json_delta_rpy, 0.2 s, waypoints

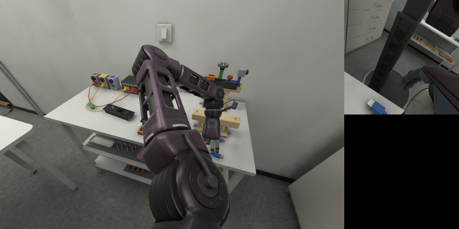R -14 -448 78, -22 1 -98, 5 100 0, 55, tips 13 6 105, 20 73 105, 6 73 105, -8 34 55, -18 33 50. Base. Head -75 41. Camera 70 -85 528, 19 -73 -66, -97 -26 0

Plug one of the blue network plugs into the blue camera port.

{"arm": {"position": {"x": -0.7, "y": 1.1, "z": -7.3}, "rotation": {"roll": -0.3, "pitch": -0.5, "yaw": -2.3}, "thumb": {"thumb_x": 0.1, "thumb_y": 0.3, "thumb_z": -0.1}, "index": {"index_x": 0.0, "index_y": 0.2, "index_z": 0.0}, "middle": {"middle_x": 0.0, "middle_y": 0.2, "middle_z": 0.0}, "ring": {"ring_x": 0.0, "ring_y": 0.0, "ring_z": 0.1}, "little": {"little_x": 0.5, "little_y": 0.0, "little_z": -0.2}}, "base": {"forward": -0.4, "left": 0.0, "turn_left": 0.0}, "head": {"pan": 0.4, "tilt": 0.0}}
